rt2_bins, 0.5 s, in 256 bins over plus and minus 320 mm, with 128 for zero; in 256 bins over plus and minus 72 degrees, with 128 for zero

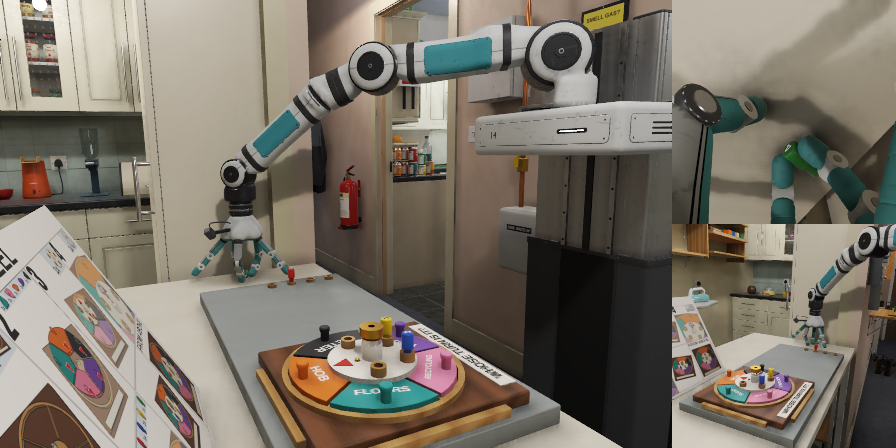R 596 -449 16, 0 0 -100, -42 -91 0, 33, tips 0 -34 147, 113 -37 129, 13 13 146, -13 16 147, -113 -37 129. Base. Camera 827 670 319, -39 -90 -16, -92 40 -3

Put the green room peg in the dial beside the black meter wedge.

0 128 128 130 128 128 128 219 128 128 128 128 128 128 128 129 128 128 128 128 128 128 128 128 128 128
